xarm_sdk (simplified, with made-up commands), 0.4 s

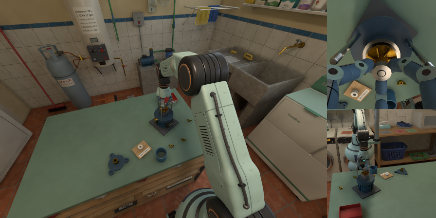R 596 -27 1017, 0 0 -100, -86 -50 0, 24, tips 0 -21 147, 17 10 147, -17 9 147. Base. Camera 44 182 1573, 66 -25 -71, -35 -94 0
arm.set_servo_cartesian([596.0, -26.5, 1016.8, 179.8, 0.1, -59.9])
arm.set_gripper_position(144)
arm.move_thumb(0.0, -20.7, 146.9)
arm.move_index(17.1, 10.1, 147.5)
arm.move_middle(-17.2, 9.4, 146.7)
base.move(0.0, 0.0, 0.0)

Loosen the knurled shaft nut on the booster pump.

arm.set_servo_cartesian([596.0, -26.3, 1016.7, 179.7, 0.2, -48.8])
arm.set_gripper_position(43)
arm.move_thumb(0.0, -10.0, 142.6)
arm.move_index(5.8, 2.6, 141.0)
arm.move_middle(-5.9, 4.0, 140.6)
